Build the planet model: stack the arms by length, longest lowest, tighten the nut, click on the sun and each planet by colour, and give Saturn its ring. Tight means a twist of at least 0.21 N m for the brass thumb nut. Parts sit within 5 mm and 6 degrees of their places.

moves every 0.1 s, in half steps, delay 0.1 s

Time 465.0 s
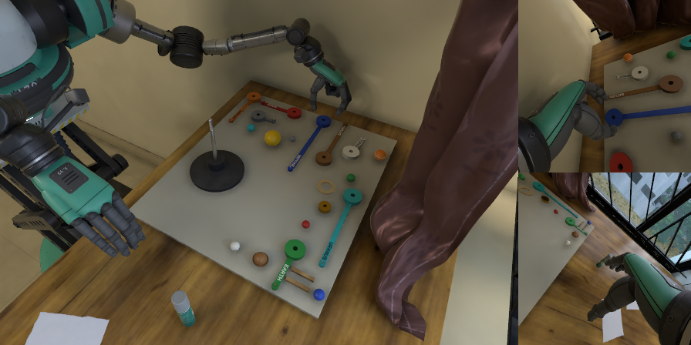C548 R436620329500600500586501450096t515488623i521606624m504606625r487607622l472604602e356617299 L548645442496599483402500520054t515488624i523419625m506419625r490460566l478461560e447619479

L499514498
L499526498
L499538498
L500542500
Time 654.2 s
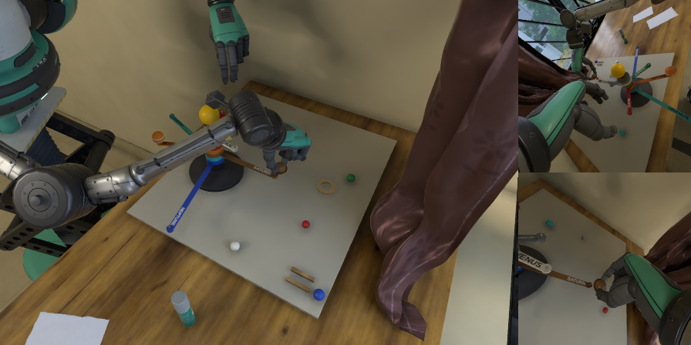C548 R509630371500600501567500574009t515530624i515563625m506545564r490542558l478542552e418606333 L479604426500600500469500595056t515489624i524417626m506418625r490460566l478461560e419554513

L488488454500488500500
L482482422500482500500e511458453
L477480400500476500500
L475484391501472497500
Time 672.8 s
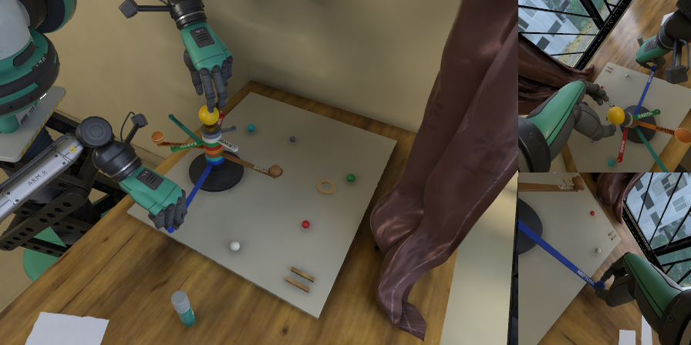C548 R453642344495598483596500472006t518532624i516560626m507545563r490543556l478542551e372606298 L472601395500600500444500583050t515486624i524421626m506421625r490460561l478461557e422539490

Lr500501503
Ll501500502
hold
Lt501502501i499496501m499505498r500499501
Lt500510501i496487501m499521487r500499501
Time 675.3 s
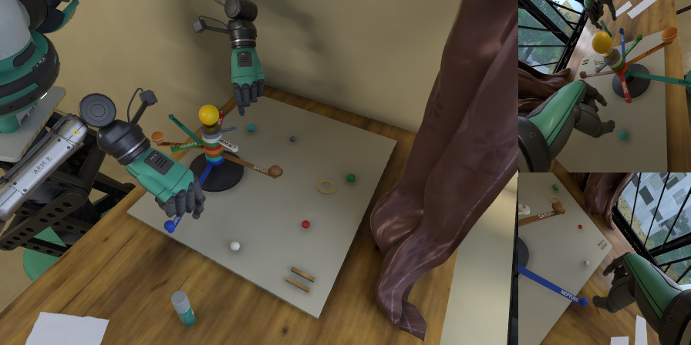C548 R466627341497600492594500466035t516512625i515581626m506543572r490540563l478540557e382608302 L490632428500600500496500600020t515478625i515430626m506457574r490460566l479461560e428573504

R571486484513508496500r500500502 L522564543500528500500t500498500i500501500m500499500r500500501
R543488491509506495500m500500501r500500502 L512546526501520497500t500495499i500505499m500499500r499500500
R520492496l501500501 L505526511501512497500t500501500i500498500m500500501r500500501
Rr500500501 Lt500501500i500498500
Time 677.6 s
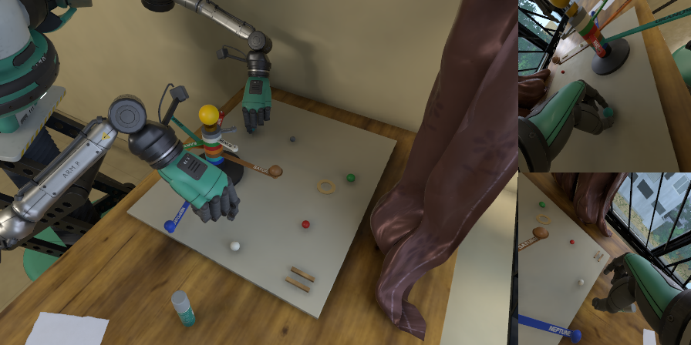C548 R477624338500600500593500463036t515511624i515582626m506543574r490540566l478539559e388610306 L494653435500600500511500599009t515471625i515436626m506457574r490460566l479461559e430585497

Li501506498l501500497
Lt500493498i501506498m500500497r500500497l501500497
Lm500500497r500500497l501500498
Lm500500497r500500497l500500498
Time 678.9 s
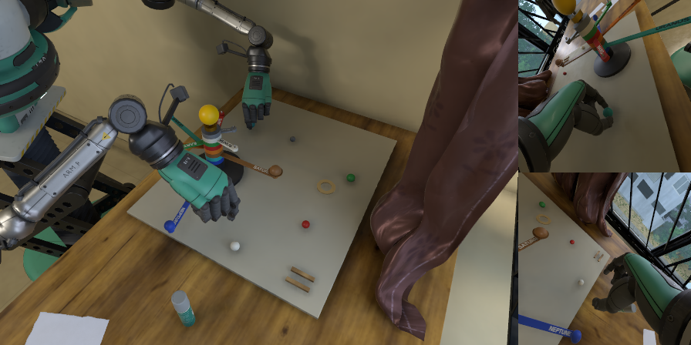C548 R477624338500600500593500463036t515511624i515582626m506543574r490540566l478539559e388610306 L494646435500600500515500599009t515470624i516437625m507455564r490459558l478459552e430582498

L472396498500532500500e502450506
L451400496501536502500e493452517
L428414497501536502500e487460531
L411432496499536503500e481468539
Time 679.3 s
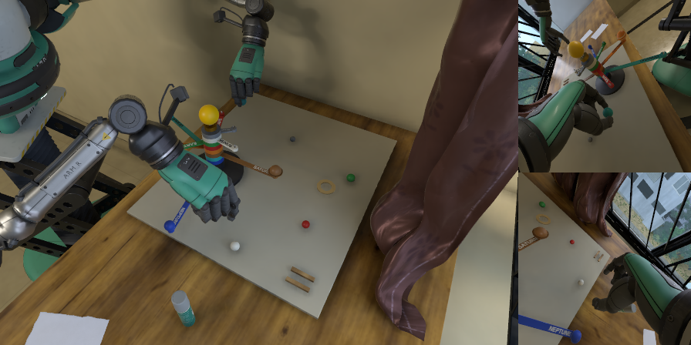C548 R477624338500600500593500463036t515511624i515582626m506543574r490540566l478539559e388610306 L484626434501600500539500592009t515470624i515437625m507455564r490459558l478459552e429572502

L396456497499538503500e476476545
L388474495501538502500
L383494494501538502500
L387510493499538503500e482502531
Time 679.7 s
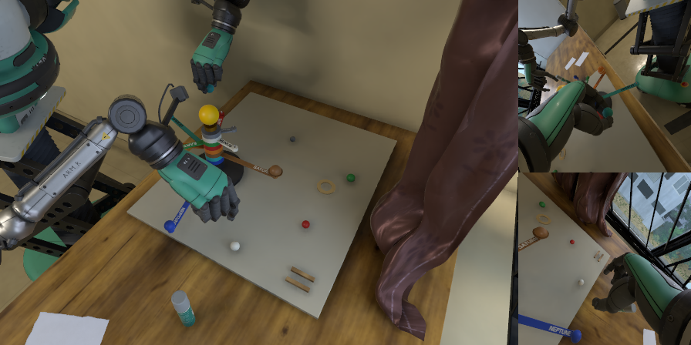C548 R477624338500600500593500463036t515511624i515582626m506543574r490540566l478539559e388610306 L461620433501600501562499579009t515470624i515437625m507455564r490459558l478459552e424569511

L396534495499536503500e486508523
L411552496499534503500
L443556497499526503500
L475544499501518502500
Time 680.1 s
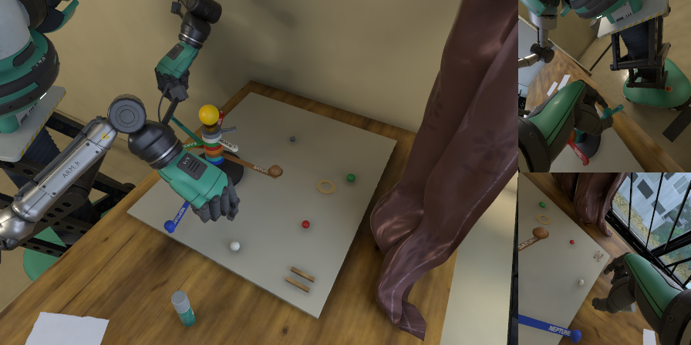C548 R477624338500600500593500463036t515511624i515582626m506543574r490540566l478539559e388610306 L444629432500600500579500562009t515470624i515437625m507455564r490459558l478459552e422572515

L494524500
hold
hold
hold
hold
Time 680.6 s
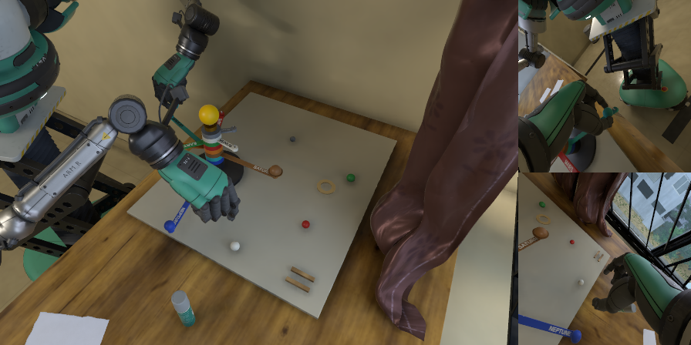C548 R477624338500600500593500463036t515511624i515582626m506543574r490540566l478539559e388610306 L443632432500600500581500559009t515470624i515437625m507455564r490459558l478459552e423574514

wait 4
R499494509500494500500t500501500
R498488520500486500500
R497480537500476500500
R496476547500466500500 L498500501
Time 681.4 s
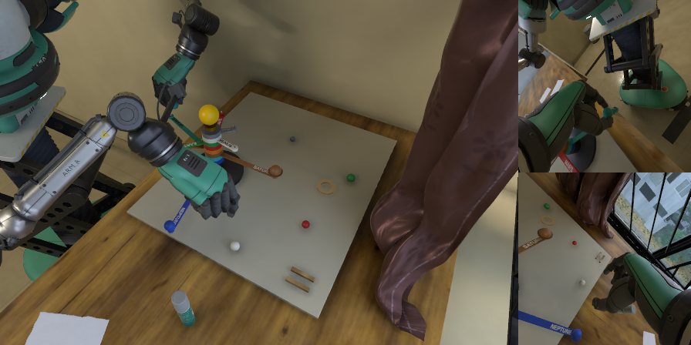C548 R477623341500600499595500469036t515512624i515582626m506543574r490540566l478539559e389610306 L443632432500600500581500559009t515470624i515437625m507455564r490459558l478459552e423574514

R494472554502462499500
R494472554502462499500
R494470554500462500500
R494472556500462500500
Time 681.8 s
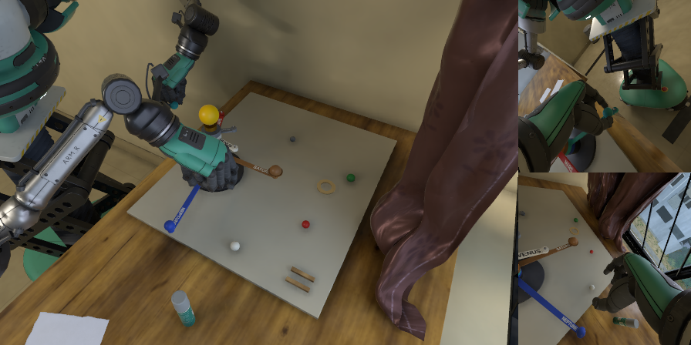C548 R476617353500600500600500496036t515512624i515582626m506543574r490540566l478539559e393609308 L443632432500600500581500559009t515470624i515437625m507455564r490459558l478459552e423574514

R494472556500462500500
R494474556500462500500
R494474554500462500500
R494474554502462499500
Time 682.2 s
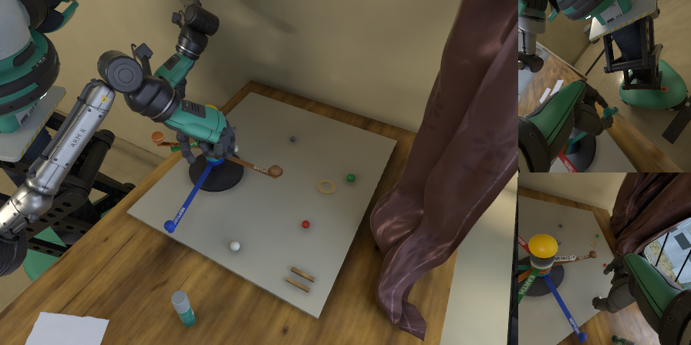C548 R475612364500600499597500523036t515512624i515582626m506543574r490540566l478539559e399609312 L443632432500600500581500559009t515470624i515437625m507455564r490459558l478459552e423574514

R494474554503462501500
R494474556501462502500
R494476556500462500500
R494476556500462500500
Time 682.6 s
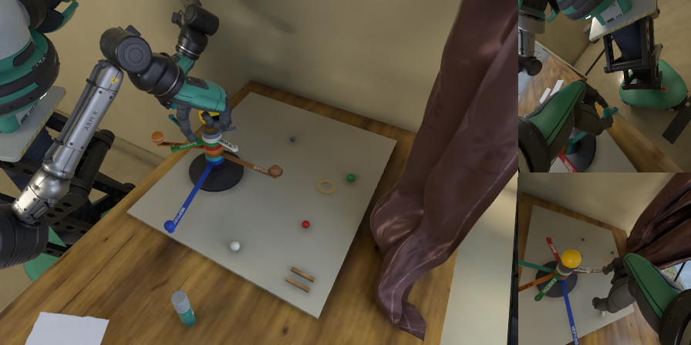C548 R474606376500600500587501549036t515512624i515582626m506543574r490540566l478539559e405607317 L443632432500600500581500559009t515470624i515437625m507455564r490459558l478459552e423574514

R494478556502462499500
R495480558502462499500
R492486557500464500500
R493494552500466500500
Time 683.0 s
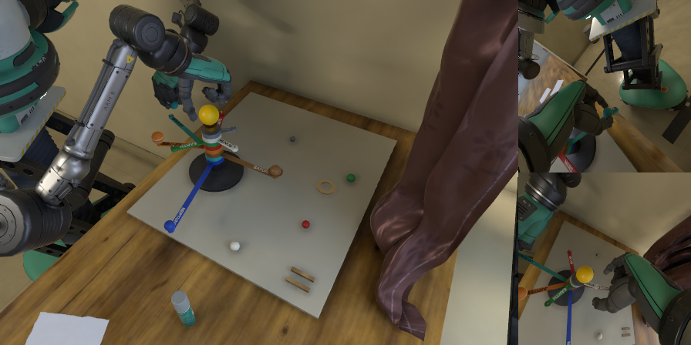C548 R473602388500600500570500571036t515512624i515582626m506543574r490540566l478539559e412606324 L443632432500600500581500559009t515470624i515437625m507455564r490459558l478459552e423574514

R497504537500474500500
R498510520502484499500 Lt501494499r500499499
R498508507502492499500
hold
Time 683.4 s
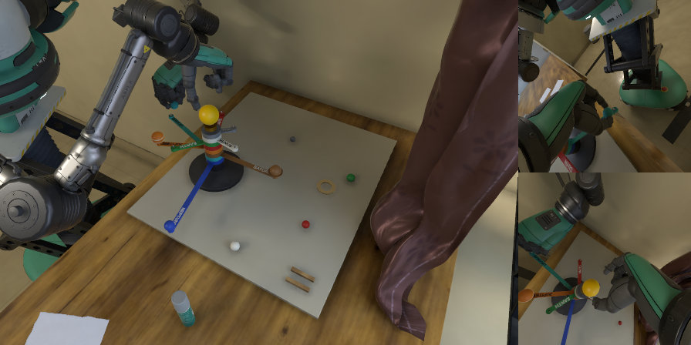C548 R472603395500600500558500582036t515512624i515582626m506543574r490540566l478539559e414606327 L443632433500600500581500559009t515470624i516437625m507455564r490458557l478459552e423574514

R500498500
hold
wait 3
R496510499
R494524500
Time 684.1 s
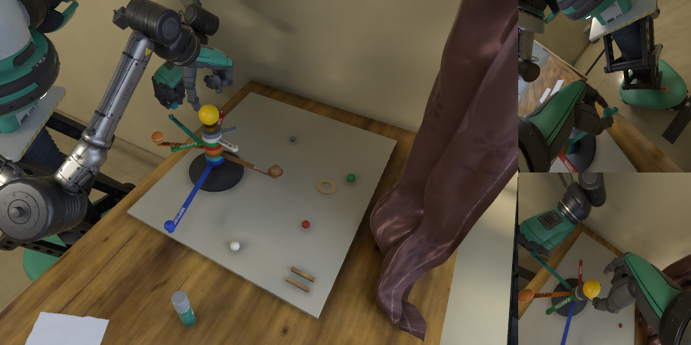C548 R472603395500600500557500582036t515512624i515582626m506543574r490540566l478539559e414607327 L443632432500600500581500559009t515470624i516437625m507455564r490458557l478459552e423574514

R496534499
R498536501
R498530501
R500520500t500502500i499498500
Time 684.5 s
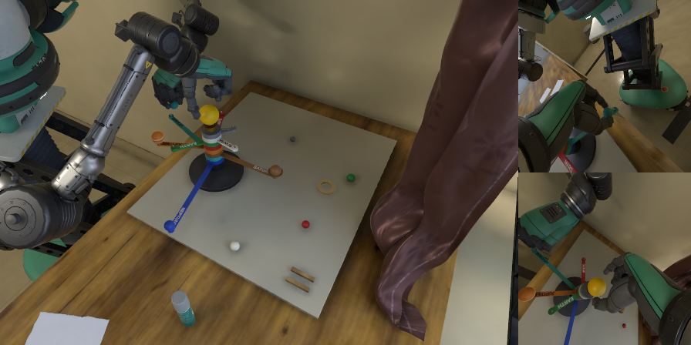C548 R471609395500600500557500582036t515512624i515582626m506543574r490540566l478539559e411609326 L443632432500600500581500559009t515470624i516437625m507455564r490458557l478459552e423574514

R500512500t500505500i499496500
Ri500495500
Rt500504500i500495500
Rt500504500i500494500
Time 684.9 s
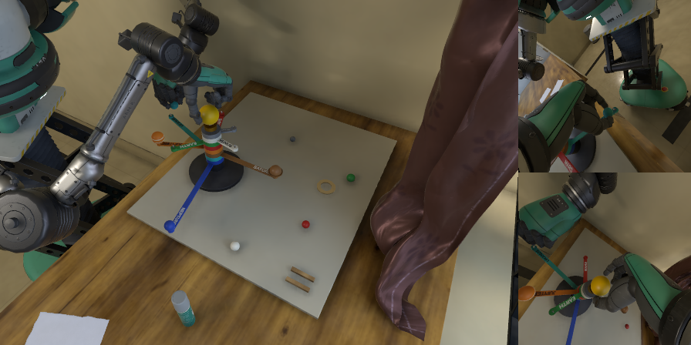C548 R471612395500600500557500582029t515516625i515578626m506543574r490540566l478539559e410611325 L443632432500600500581500559009t515470624i516437625m507455564r490458557l478459552e423574514

Rt500504500i500494500
Rt500504500i500494500
Rt500504500i500498500
R499502498t500503499i500495499
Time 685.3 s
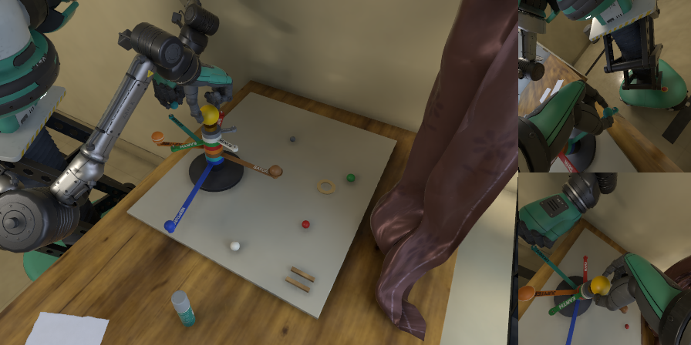C548 R471612395500600500557500582024t515520625i515573626m506543574r490540566l478539559e410611325 L443632433500600500581500559009t515470624i516437625m507455564r490458557l478459552e423574514

R499508498t501511498i502486497m500500498r500500498l501500498
R500512500t501519495i503479494m500500497r500500497
R500512500t501521495i503477494m500500497r500500497l501500497
Rm500500497r500500497
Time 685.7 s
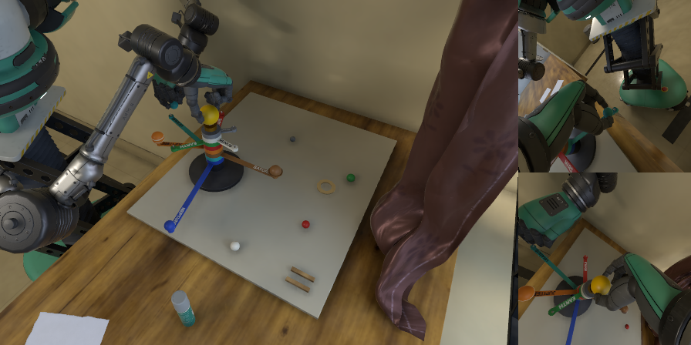C548 R471613395501600500557499582021t516521624i515572625m506543571r490540563l479539557e410611325 L443632433500600500581500559009t515470624i516437625m507455564r490458557l478459552e423574514

Rm500500497r500500497l501500498
Rm500500497r500500497l500500498
Rm500500497r500500497l500500498 L499500498
L488504495
Rm500500497r500501497l500501498 L477510494
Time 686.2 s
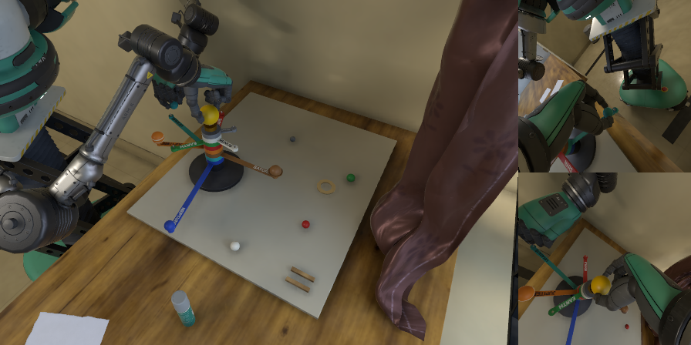C548 R471613395501600500557499582021t515521624i515572625m506543567r490540560l479539554e410611325 L442632432500600500581500559009t515470624i516437625m507455564r490458557l478459552e423574514

L482514497
L493514498
Rm500501498r499501499l500501499 L500512500
L500508500
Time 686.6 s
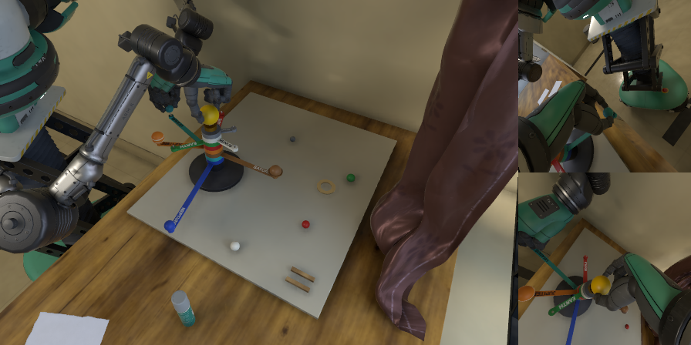C548 R471613395501600500557499582021t515521624i515572625m506544564r490541557l479540552e410611325 L439635432500600500581500559009t515470624i516437625m507455564r490458557l478459552e422575515

L500508500
Rr500501499l500501499 L500506500
L502504499
hold
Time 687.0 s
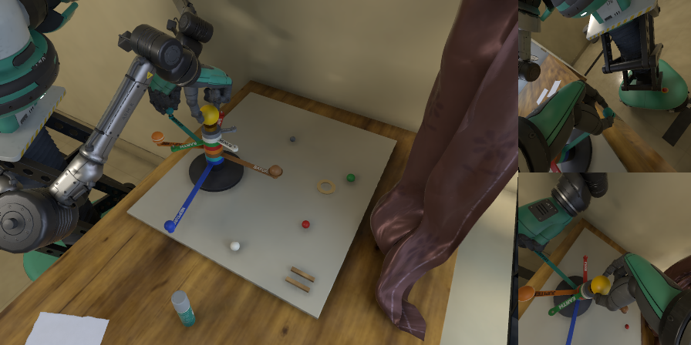C548 R471613395501600500557499582022t515521624i515572625m506544563r490542556l478542551e410611325 L439636432500600500581500559009t515470624i516437625m507455564r490458557l478459552e422576515

hold
hold
L500502500t500490497i501508498e500492500
L500504500t501483495i502515496m500500501r500500501l500500501
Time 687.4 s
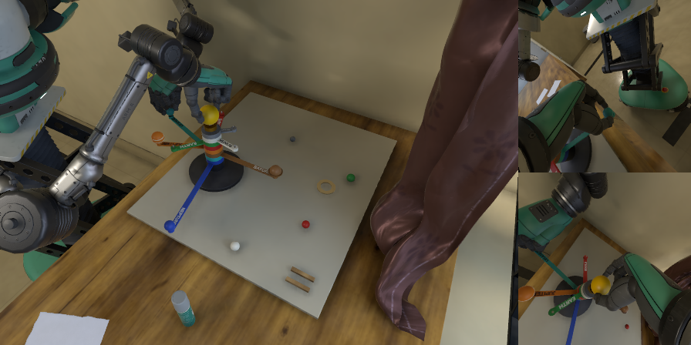C548 R471613395501600500557499582022t515521624i515572625m506544563r490542556l478542551e410611325 L439637432500600500581500559009t515470624i516437625m507455564r490458557l478459552e422575514

Lt502476492i504522492m500501500
L500502500m500500499r500499499l500500499
L500506500i503522491
L500514500
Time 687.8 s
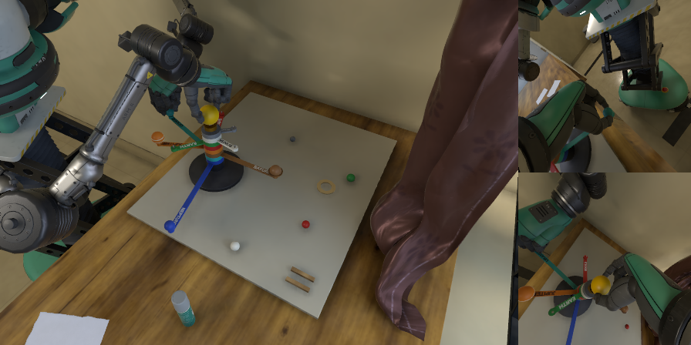C548 R471613395501600500557499582022t515521624i515572625m506544563r490542556l478542551e410611325 L439637432500600500581500559006t514468624i517438625m507455564r490457557l478459552e422575514

L500516500t504477491
L500516500500502500500m500500499r500500499l500499500
hold
hold
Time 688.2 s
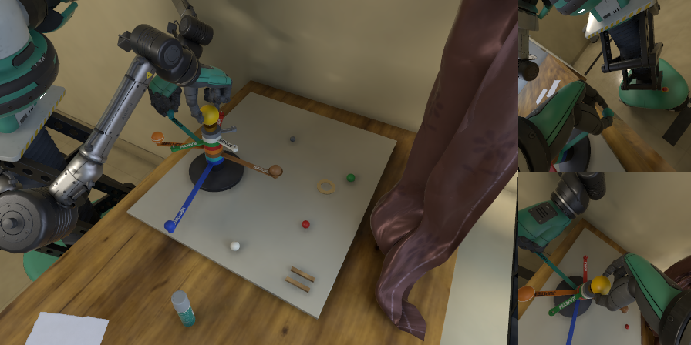C548 R471613395501600500557499582022t515521624i515572625m506544563r490542556l478542551e410611325 L439638432500600500581500558007t514469624i515438625m507455563r490457556l478458551e422576514

L500506500
L500500500
L502498499
L502496499
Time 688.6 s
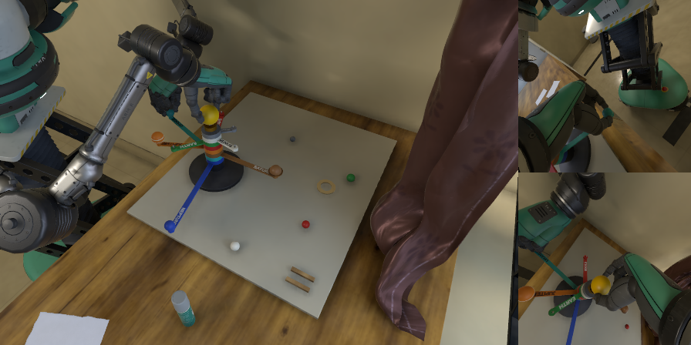C548 R471613395501600500557499582022t515521624i515572625m506544563r490542556l478542551e410611325 L439638432500600500581500558007t514469624i515438625m507455563r490457556l478458551e422576514

L500496500t503480494i503518494
L500496500t503487497i502511497
Lt503485496i502514496
Lt504482494i503516494
Lt503480493i503519493
Lt503478492i503521492
Rt500515497i502483496r500501500 Lt502482494i502516494
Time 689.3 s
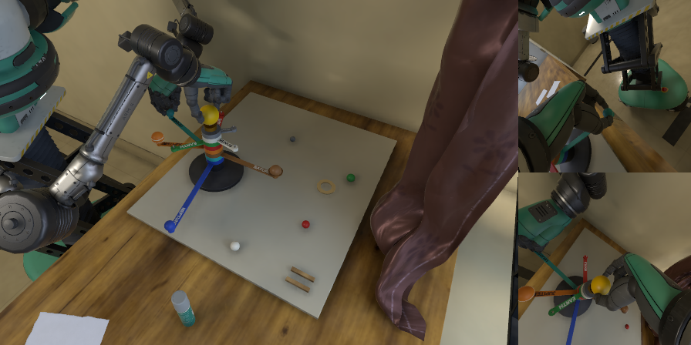C548 R471613395501600500557499582022t515521624i514572625m506544563r490543556l478542551e410611325 L439637432500600500581500558007t515469624i515438625m507455562r490457556l478458551e422576514

R499508498t500505499i501494499 L502500499t501494498i501505498
R499504498t500499500i500501500r500499500 Lt500501500i500499500
Rt500499500i500501500r500499500 Lt500502500i500499500
R500502500t500498500i500501500 L499498498t500502500i500499500
R500494500t500498500i500502500 L500484500t500502500i500498500
R500482500t500497500 L502466499500498500500t500502500
R500452500t500493500i501507500m500499504r500500503l500499503 L515444500500490500500t500502500m500501503r500501502l501501502
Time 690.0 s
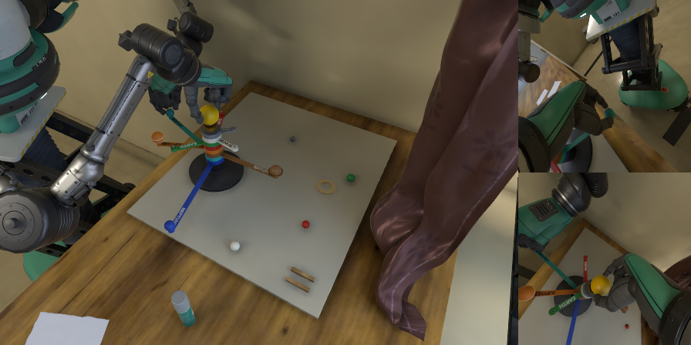C548 R471612395500600500557500582027t515518624i514576625m506544563r490542556l478542551e411610326 L439634432500600500581500559012t515472624i515435625m507455562r490457556l478458551e422575515

R502432493500498500500m500500506r500499504 L529434497500482500500i500499500m500501506r500501504l500501503e497470503
R519452467500494500500i500505500m500500507r500497504l501498505 L553444496500472500500m500500507r500503505l501502505e501472496
R534488441500490500500m500500506r500499506l500499503 L572462495500464500500m500500507r500501506l500501503e505482490
R533508444500490500500m500499505l500500503 L584474495500462500500r500500504l501502503e507490487
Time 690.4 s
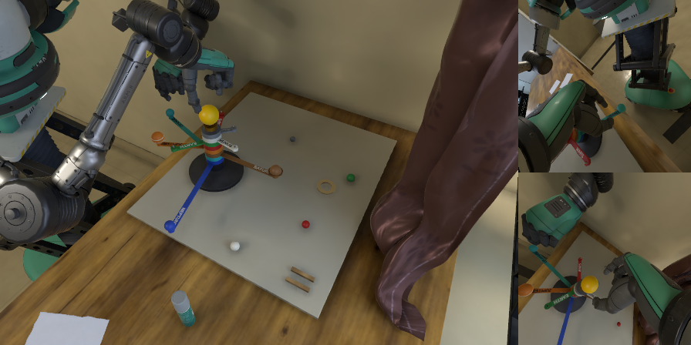C548 R475602389500600500554500584036t515512624i515582625m506544571r490539562l478540556e413605325 L449622431500600500568500573013t515473624i515434625m507456570r490460562l478460556e422569514

R522512462l500500502 L585480497500462500500m499501503r500500504l501501503e511494482
R510506484500498500500m500500502r500500502 L586480501500462500500m499500502r500500502e509492482
Rl501500501 L585482505501462497500r500500502
R500500500l501500501 L584484507501462497500m500499501r500500501l500500501
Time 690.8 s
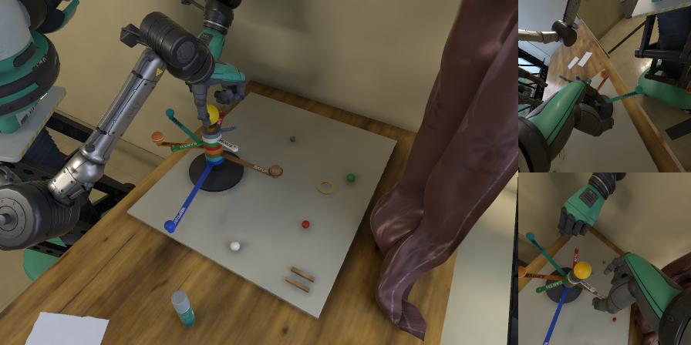C548 R478604383500600500551500586036t515512624i515582625m506543574r490540565l478540558e413605324 L468618431499600500546500589013t515473624i515434625m506457573r490459565l479461558e425568510

L585484511499462498500l500500501
Rl500499501 L583486518499462498500m500500501e509494482
L578490528501462497500e505490488
L560496544502462499500e494496508
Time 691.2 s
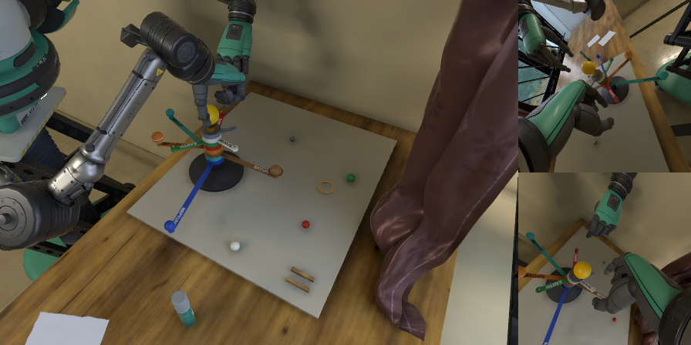C548 R478604383500600500552500586036t515512624i515582625m506543574r490540566l479539559e413605324 L485615434500600500519500598013t515473624i515433625m506457574r490460566l479461559e426567506

L540506555500466500500e487500525
L517516543499474498500
L501520523499484498500
L496514508500492500500
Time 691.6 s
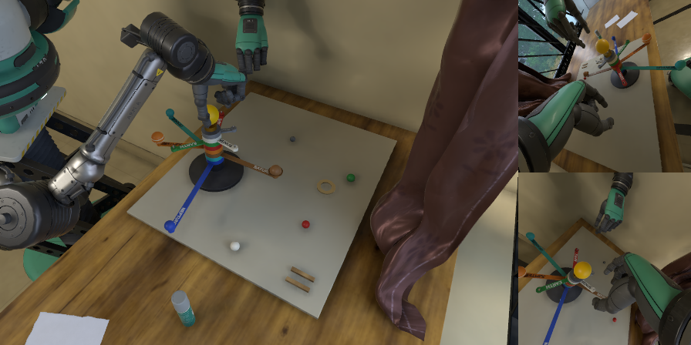C548 R478604384500600500552500586036t515512624i515582625m506543574r490540566l478539559e413605324 L490617443500600499500501600013t515473624i515433625m506457574r490460566l479461559e424568512

hold
hold
hold
B500500499
B501500492
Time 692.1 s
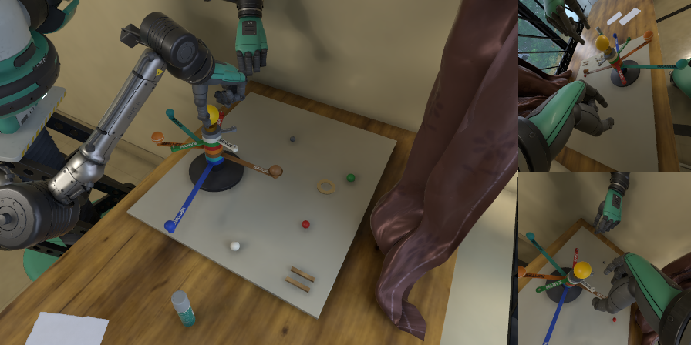C548 R478604383500600500552500586036t515512624i515582625m506543574r490540566l478539559e413605324 L490618443499600500499500600013t515473624i515433625m506457574r490460566l479461559e423568512

B503499480
B505498464
B506497450
L499500496502500499500 B508497439
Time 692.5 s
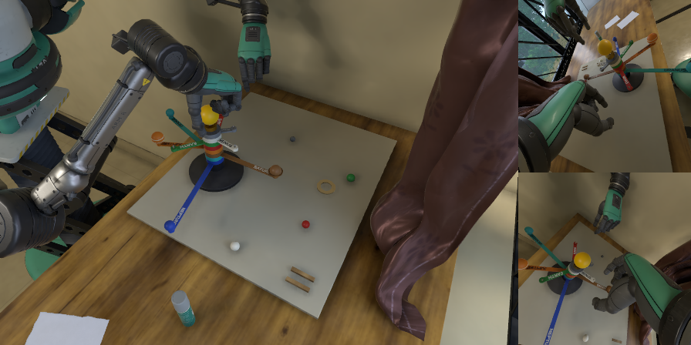C548 R476604373500600500558500582036t515512624i515582625m506543574r490540566l478539559e408605320 L493618432500600499506501600013t515473624i515433625m506457574r490460566l479461559e429568507

B509496432
B510496427
B509496426
B509496428
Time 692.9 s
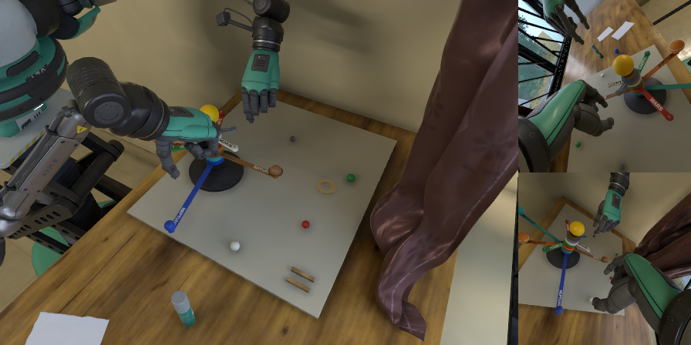C548 R466604342500600500575500566036t515512624i515582625m506543574r490540566l478539559e386605305 L496618395500600500529500596013t515473624i515433625m506457574r490460566l479461559e453568481

B508496433
B508497441
B506497453
B504498466
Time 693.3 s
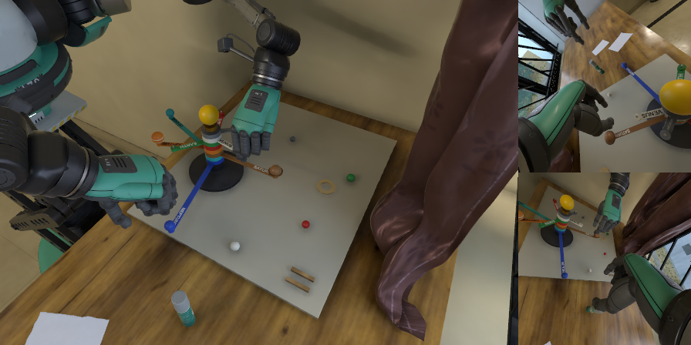C548 R454604320500600500585500552036t515512624i515582625m506543574r490540566l478539559e368605297 L492618367500600500545500589013t515473624i515433625m506457574r490460566l479461559e465568459

B502499481
hold
hold
hold
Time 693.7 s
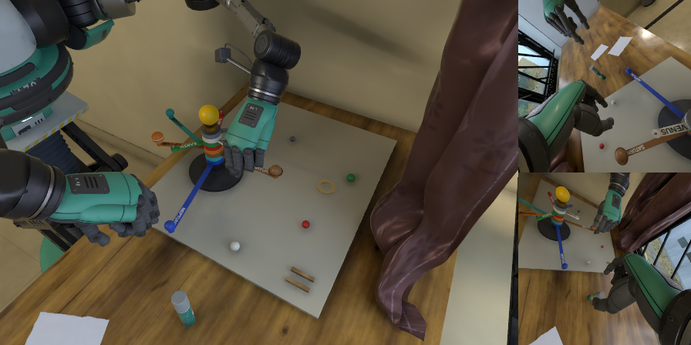C548 R451604316500600500587500549036t515512624i515582625m506543574r490540566l478539559e365605296 L491618362500600500548500588013t515473624i515433625m506457574r490460566l479461559e467568455

hold
hold
L511506496500494500500
L529516493500486500500
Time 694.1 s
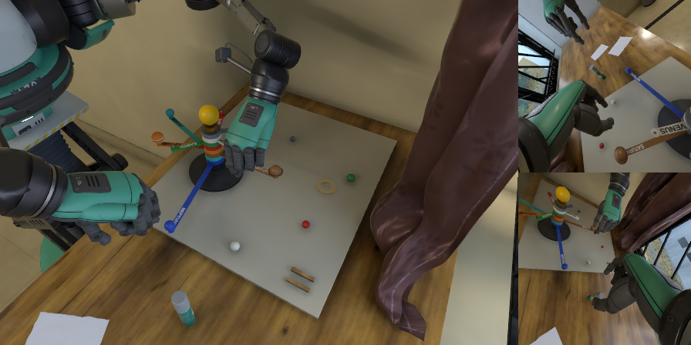C548 R451604316500600500587500549036t515512624i515582625m506543574r490540566l478539559e365605296 L492619362500600500546500589013t515473624i515433625m506457574r490460566l479461559e467568455

L550530487500476500500
L566540482500466500500
L573546479499462498500
L575548479499462498500e500518458
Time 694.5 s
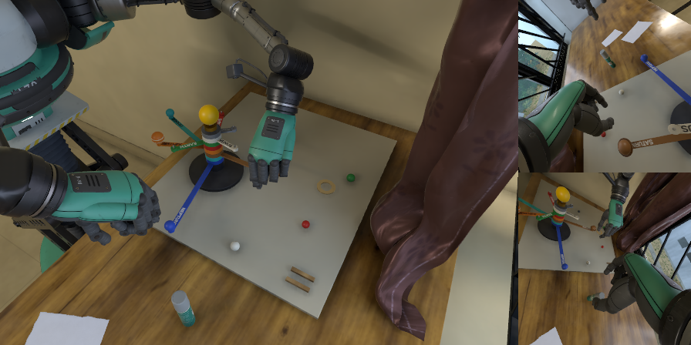C548 R451604316500600500587500549036t515512624i515582625m506543574r490540566l478539559e365605296 L504626358499600500526500597013t515473624i515433625m506457574r490460566l479461559e467572449

L573548479499462498500
L571550480501462497500
L566554482501464497500
L555554483499466498500
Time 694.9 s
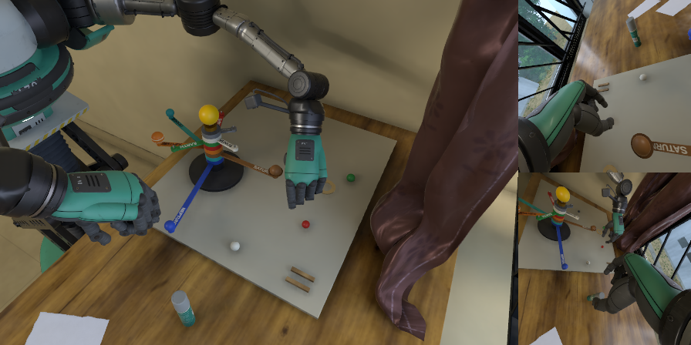C548 R451604316500600500587500549036t515512624i515582625m506543574r490540566l478539559e365605296 L519637354499600501500499600013t515473624i515433625m506457574r490460566l479461559e466578438

L536546489499474498500
L519532494499482496500
L508516500
L503504501
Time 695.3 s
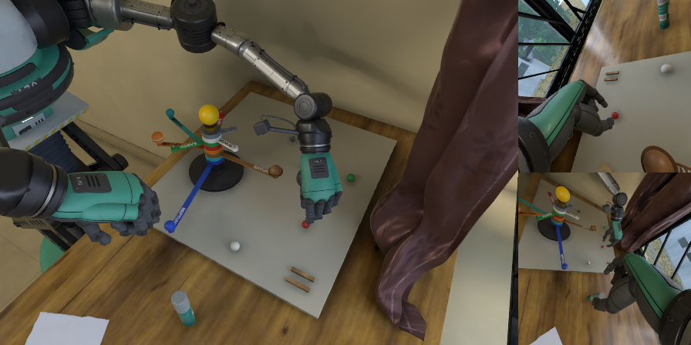C548 R451604316500600500587500549036t515512624i515582625m506543574r490540566l478539559e365605296 L524644352500600500486500599013t515473624i515433625m506457574r490460566l479461559e464582434

hold
hold
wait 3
L501510497
L503522497
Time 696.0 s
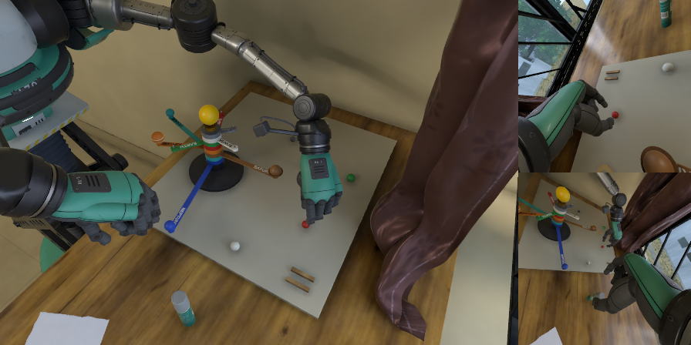C548 R451604316500600500587500549036t515512624i515582625m506543574r490540566l478539559e365605296 L525645352501600500486500599013t515473624i515433625m506457574r490460566l479461559e464583433

L501534497
L499536498
L500530500
L500520500t500498500i500502500
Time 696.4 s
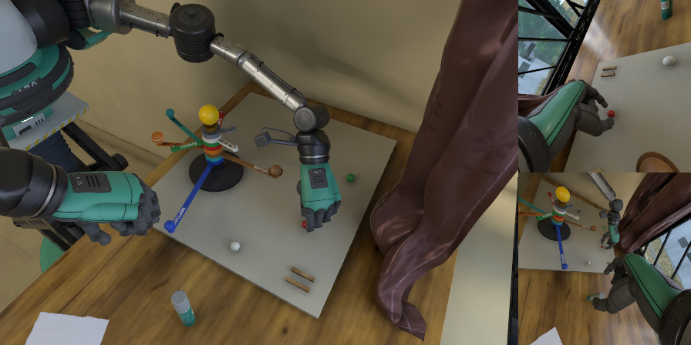C548 R451604316500600500587500549036t515512624i515582625m506543574r490540566l478539559e365605296 L525652352500600500486500599013t515473624i515433625m506457574r490460566l479461559e463587430

L498510501t500496500i500504500
L498504501i500504500
Lt500496500i500505500
L500500500t500497500i500505500
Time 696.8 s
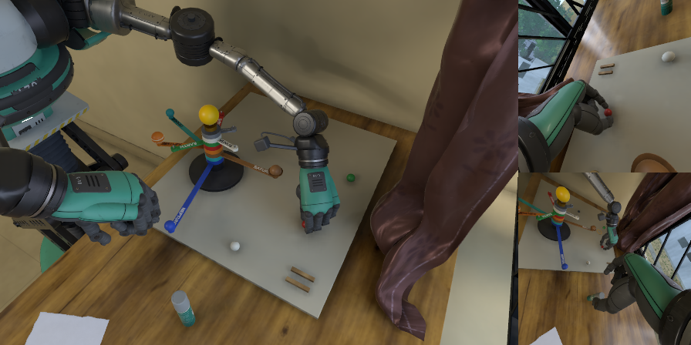C548 R451604316500600500587500549036t515512624i515582625m506543574r490540566l478539559e365605296 L525654352500600500486500599007t515469624i516438625m506457574r490460566l479461559e463588430

Lt500497500i500505500
Lt500498499i500503499m500500499
Lt501495499i501505498m500500497r500500497l500499498
L500500500l501500497
Lt501493499i501506499m500500497r500500497l501500497
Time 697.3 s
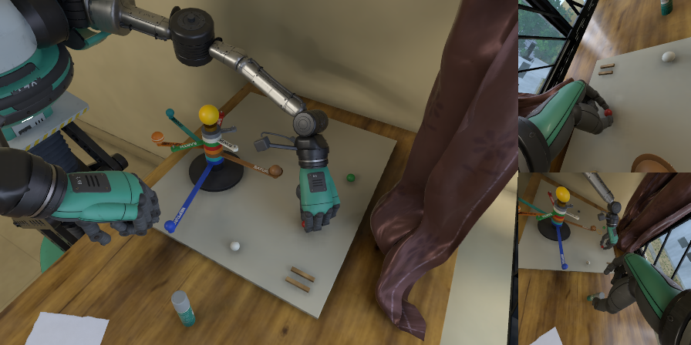C548 R451604316500600500587500549036t515512624i515582625m506543574r490540566l478539559e365605296 L525654352500600500486500599005t515469624i516440625m506456572r490460564l478461558e462588430

Lm500500497r500500497l501500498
Lt500494498m500500497r500500497l500499498
Li501506498m500500497
L500498500
